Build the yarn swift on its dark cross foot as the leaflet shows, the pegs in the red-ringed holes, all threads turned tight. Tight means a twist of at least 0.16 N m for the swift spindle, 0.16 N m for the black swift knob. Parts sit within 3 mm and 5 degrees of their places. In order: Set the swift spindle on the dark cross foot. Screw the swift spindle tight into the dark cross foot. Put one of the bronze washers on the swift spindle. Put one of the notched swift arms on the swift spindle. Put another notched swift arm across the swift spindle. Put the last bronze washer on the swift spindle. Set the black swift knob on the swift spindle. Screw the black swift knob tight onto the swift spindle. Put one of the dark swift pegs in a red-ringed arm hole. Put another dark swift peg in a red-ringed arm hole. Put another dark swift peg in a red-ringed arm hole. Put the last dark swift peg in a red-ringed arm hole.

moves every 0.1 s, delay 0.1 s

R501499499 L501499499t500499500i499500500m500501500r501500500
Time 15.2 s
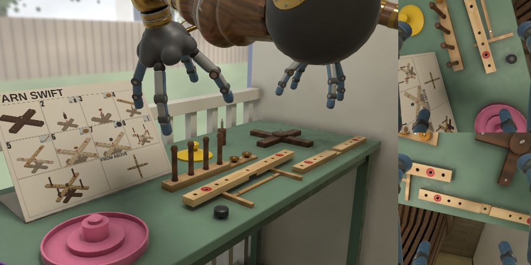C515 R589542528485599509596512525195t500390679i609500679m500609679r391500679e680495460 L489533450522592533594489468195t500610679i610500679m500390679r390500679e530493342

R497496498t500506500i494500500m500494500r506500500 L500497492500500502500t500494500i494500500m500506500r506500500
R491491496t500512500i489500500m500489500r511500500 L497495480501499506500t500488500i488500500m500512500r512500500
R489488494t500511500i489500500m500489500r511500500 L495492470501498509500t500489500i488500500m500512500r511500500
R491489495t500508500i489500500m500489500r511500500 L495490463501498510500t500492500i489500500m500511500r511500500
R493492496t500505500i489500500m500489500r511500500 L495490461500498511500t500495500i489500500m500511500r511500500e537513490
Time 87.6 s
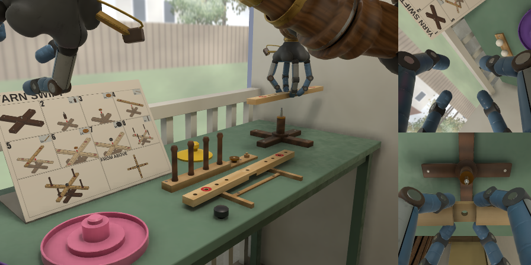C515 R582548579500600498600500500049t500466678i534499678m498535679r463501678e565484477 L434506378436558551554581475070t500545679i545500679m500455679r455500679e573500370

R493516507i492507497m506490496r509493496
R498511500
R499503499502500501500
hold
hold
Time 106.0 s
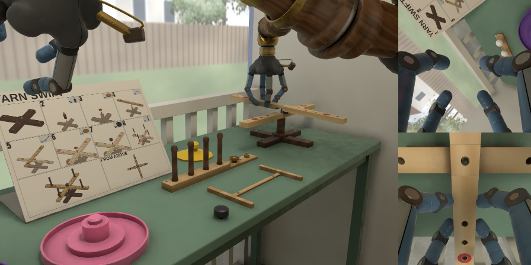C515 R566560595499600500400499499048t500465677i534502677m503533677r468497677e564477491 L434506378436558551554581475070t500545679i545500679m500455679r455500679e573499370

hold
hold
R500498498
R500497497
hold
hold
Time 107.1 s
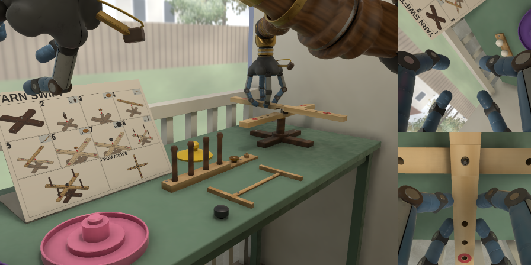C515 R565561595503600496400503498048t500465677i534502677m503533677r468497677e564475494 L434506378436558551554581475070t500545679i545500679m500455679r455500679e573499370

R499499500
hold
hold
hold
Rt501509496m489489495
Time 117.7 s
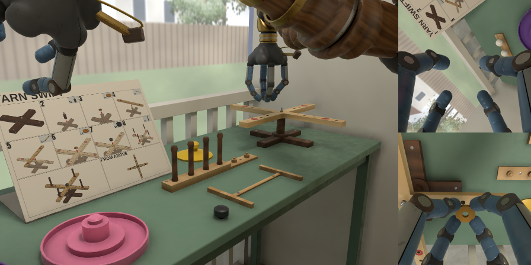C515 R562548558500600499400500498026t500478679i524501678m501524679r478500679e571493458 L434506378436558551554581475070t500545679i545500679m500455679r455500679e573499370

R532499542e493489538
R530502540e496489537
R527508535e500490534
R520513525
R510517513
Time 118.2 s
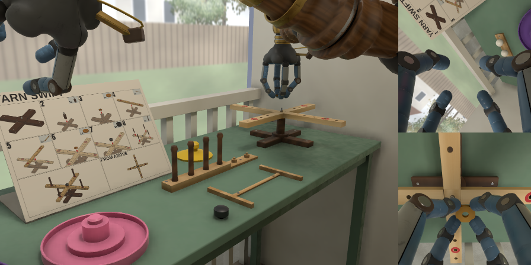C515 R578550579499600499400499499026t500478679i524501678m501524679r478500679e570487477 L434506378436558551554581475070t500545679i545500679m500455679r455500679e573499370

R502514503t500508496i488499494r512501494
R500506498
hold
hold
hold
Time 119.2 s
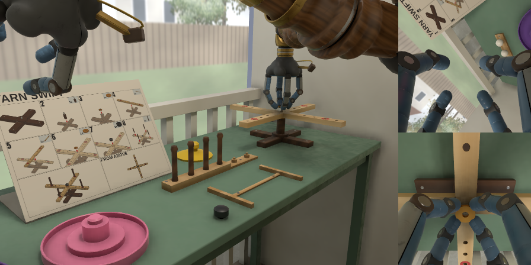C515 R580562581500600500400500499026t500478679i524501678m501524679r478500679e573489477 L434506378436558551554581475070t500545679i545500679m500455679r455500679e573499370

hold
hold
R500499499
Rt500506497i491499496m500490495r509501496
Rt500502499i497500499m500497499r503500499
Rt500499500i501500500m500501500r499500500
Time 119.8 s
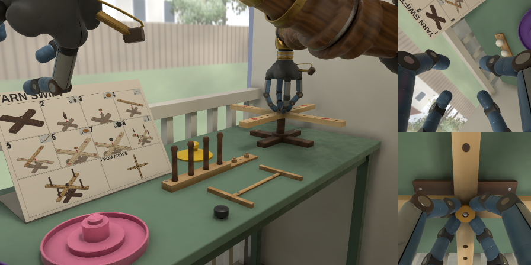C515 R580563581500600500400500499027t500478679i524500678m501524679r477500679e573489477 L434506378436558551554581475070t500545679i545500679m500455679r455500679e573499370

Rt500499500i501500500m500501500r499500500
Rt500498500i502500500m500502500r498500500
Rt500498500i502500500m500502500r498500500
Rt500494500i505500500m500506500r493500500
Rt500491500i506500500m500507500r492500500
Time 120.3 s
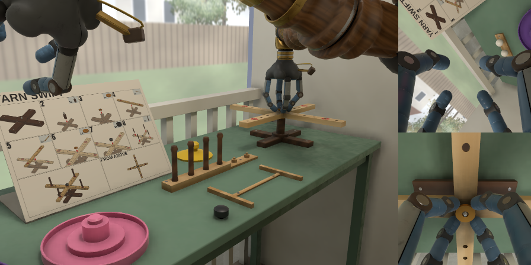C515 R580563581499600500400499499032t500475679i527501679m501527679r475500679e573489477 L434506378436558551554581475070t500545679i545500679m500455679r455500679e573499370

Rt500491500i504500500r494500500
Rt500494500m500502500
Rt500499500
Rt500502500
Rt500503500
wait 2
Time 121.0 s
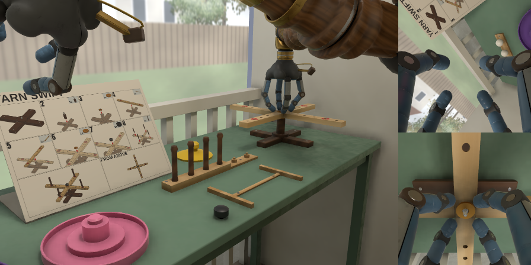C515 R580563581499600500400499499045t500468679i531501679m501532679r468500679e573489477 L434506378436558551554581475070t500545679i545500679m500455679r455500679e573499370

R500489499t500497500i503499500m499503500r497500500e494496502
R499478497500499500500t500496500i504499500m499504500r496500500
R494477486504495501500m500503500
R491482473507492502500i502500500
R490488469507490502500
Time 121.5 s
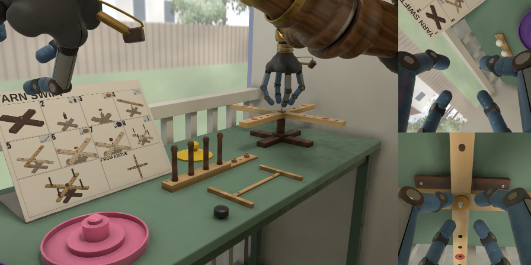C515 R577554576498600506400498493052t500464679i535500679m500536679r465500679e575493468 L434506378436558551554581475070t500545679i545500679m500455679r455500679e573499370

R490495470506490502500e525518464
R490502472504490501500
R489504473503490501500e541517475
R491503476503492502500e551516482
R494503479502493502500e553512489
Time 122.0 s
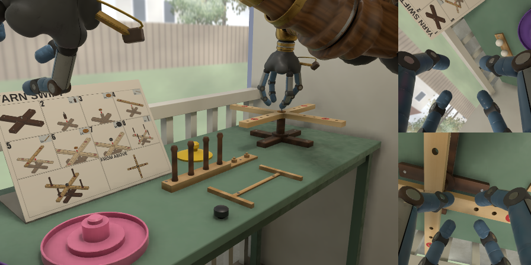C515 R571554562494599516403498475052t500464679i535500679m500536679r465500679e596503451 L434507378436558551554581475070t500545679i545500679m500455679r455500679e573500370

R494502481502493501500
R494502481502493501500
R493502481502493502500e559502507
R492502477503492502500e558498506
R489503469504490502500e556495501
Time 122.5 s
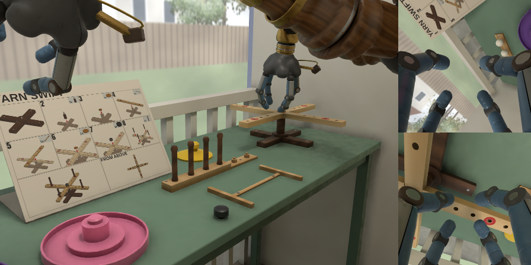C515 R566555552491597521407500462052t500464679i535500679m500536679r464500679e628505452 L434506378436558551554581475070t500545679i545500679m500455679r455500679e573500370

R487504463505487503500e555492500
R484505457505485503500
R482505451506484504500
R481506449507483504500
R481506449506482504500
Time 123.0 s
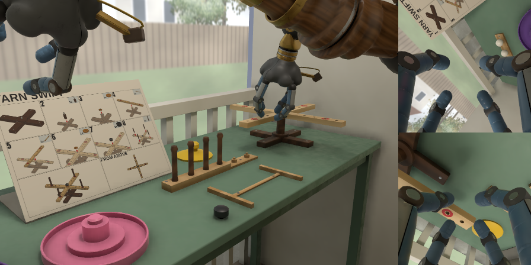C515 R556557530481594529421503439052t500464679i535500679m500536679r464500679e657499452 L434506378436558551554581475070t500545679i545500679m500455679r455500679e573500370

R481506449505482504500
R481506450504482504500
R481505450503482502500
R480505450501482500500e507495511
R480505451499483498500
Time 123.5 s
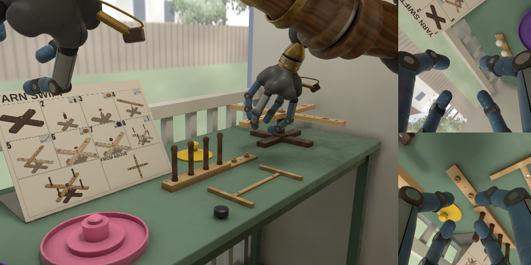C515 R545560503468591527446506416052t500464679i535500679m500536679r464500679e667494455 L434506378436558551554581475070t500545679i545500679m500455679r455500679e573499370

R480505452497483496500
R479504452497482495500
R479504452496482494500
R480504452496483492500
R479504451497483492500
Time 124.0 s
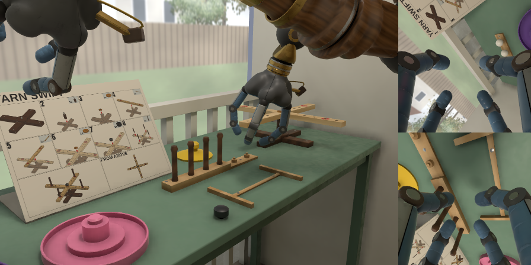C515 R533563477471595512476505403052t500464679i535500679m500536679r464500679e657498458 L434506378436558551554581475070t500545679i545500679m500455679r455500679e573499370

R479504451498482492500
R479504452498482492500
R479504452498483492500
R479504452499483492500
R479504452500483492500
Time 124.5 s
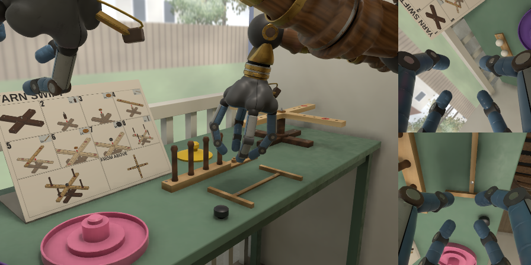C515 R521566450484599501510503401052t500464679i535500679m500536679r464500679e636503454 L434506378436558551554581475070t500545679i545500679m500455679r455500679e573499370

R479504452500483491500
R480506454501484490500
R482509458501485490500
R488514471500490494500
R495517487500495498500
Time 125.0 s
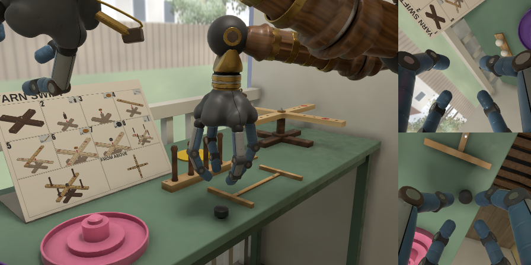C515 R511571427500600500538500407052t500464679i535500679m500536679r464500679e614505442 L433507378436558551554581475070t500545679i545500679m500455679r455500679e573499370

R500512498
R502504500
R502500501
hold
hold
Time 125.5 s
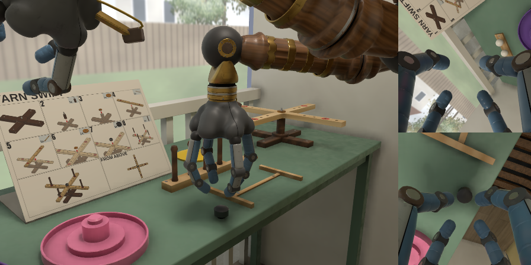C515 R511575427500600500539500408052t500464679i535500679m500536679r464500679e614505442 L434506378436558551554581475070t500545679i545500679m500455679r455500679e573499370

hold
hold
R501500501
hold
hold
hold
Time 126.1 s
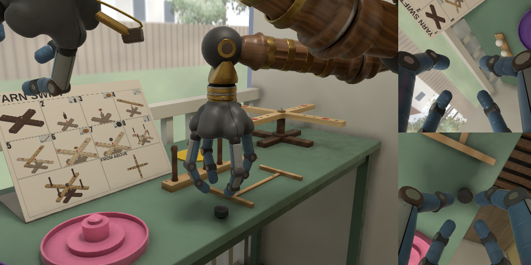C515 R511575427500600500539500408052t500464679i535500679m500536679r464500679e614505442 L434507378436558551554581475070t500545679i545500679m500455679r455500679e573499370

R502509501
R503519502
R503526502
R502527501
R501523500
R501516499
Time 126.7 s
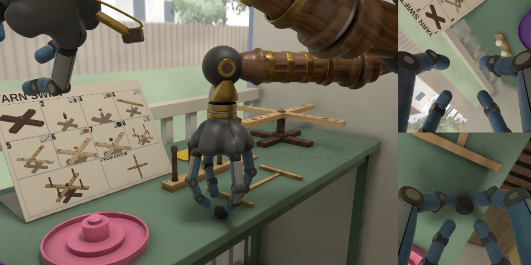C515 R512587428501600500539500408052t500464679i535500679m500536679r464500679e614505442 L434507378436558551554581475070t500545679i545500679m500455679r455500679e573499370

R501508499
hold
hold
Rt500503500i497500500m500496500r503500500
Rt500505500i495500500m500494500r506500500
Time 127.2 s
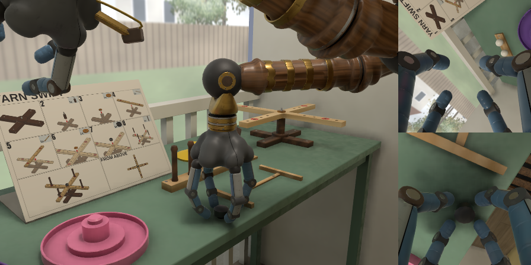C515 R511590428500600500539500408052t500464679i535500679m500536679r464500679e614505442 L434507378436558551554581475070t500545679i545500679m500455679r455500679e573499370

R501500500t500505500
Rt500505500i495500500m500494500r506500500
Rt500505500i495500500m500494500r506500500
Rt500505500i495500500m500494500r506500500
Rt500505500i495500500m500494500r506500500
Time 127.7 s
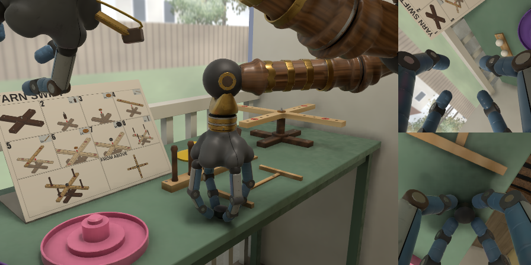C515 R511590428500600500539500408035t500473679i528500679m500527679r473500679e614505442 L434507378436558551554581475070t500545679i545500679m500455679r455500679e573499370

Rt500505500i495500500m500494499r506500499
Rt500500499i494500500m500499499r501500499
Rt500505497i493500497m500492496r508500496
Rt500510495i487500493m500485492r515500492
hold
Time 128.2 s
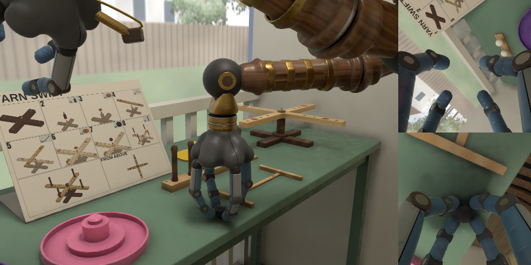C515 R511590428500600500539500408030t500475679i525500680m500524679r476500679e614505442 L434507378436558551554581475070t500545679i545500679m500455679r455500679e573499370

R501497500t500509496i488500493
R501488500
R501476500
R501463500m499486493
R501453500i487500494m499485493r515500493
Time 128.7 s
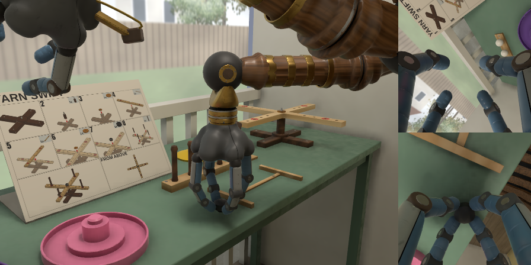C515 R511583428500600500539500408028t500476679i524500679m500524679r476500679e615505442 L433507378436558551554581475070t500545679i545500679m500455679r455500679e573499370

R501448500t500510495i486500493m499484492r517500492
R501447501500500501500t500512494i484500492m500482491r518500491
R503447504499500507500i483500491m500481490r519500490
R507448509499500514500e527500520
R513454520499499517500
